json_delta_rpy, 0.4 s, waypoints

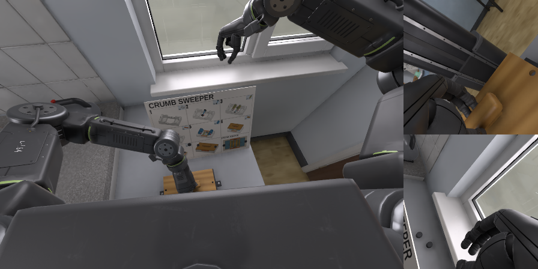R 521 -118 381, 0 0 -100, 76 64 0, 14, tips 13 26 104, 20 52 105, 5 53 105, -9 34 55, -18 33 50. L 200 35 107, 2 -27 -96, 100 8 -1, 21, tips 13 -23 105, 21 -56 106, 6 -56 105, -8 -35 47, -18 -35 43. Base. Head -5 62. Camera 118 -6 653, 47 -4 -88, -9 -100 0

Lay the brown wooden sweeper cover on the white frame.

{"right": {"position": {"x": -0.1, "y": 0.0, "z": 0.1}, "thumb": {"thumb_x": 0.1, "thumb_y": 0.6, "thumb_z": 0.0}, "middle": {"middle_x": -0.7, "middle_y": 0.0, "middle_z": 0.0}, "ring": {"ring_x": 0.0, "ring_y": 0.0, "ring_z": -0.6}, "little": {"little_x": 0.4, "little_y": 0.0, "little_z": -0.2}}, "left": {"position": {"x": 0.4, "y": 0.7, "z": -2.7}, "rotation": {"roll": 0.5, "pitch": -0.5, "yaw": 0.0}, "grip": 0.07, "thumb": {"thumb_x": 2.4, "thumb_y": -19.1, "thumb_z": -6.0}, "index": {"index_x": -2.0, "index_y": 10.3, "index_z": -2.9}, "middle": {"middle_x": -0.2, "middle_y": 8.0, "middle_z": -3.0}, "ring": {"ring_x": -0.1, "ring_y": -0.1, "ring_z": -0.2}, "little": {"little_x": 0.3, "little_y": 0.0, "little_z": 0.0}}}
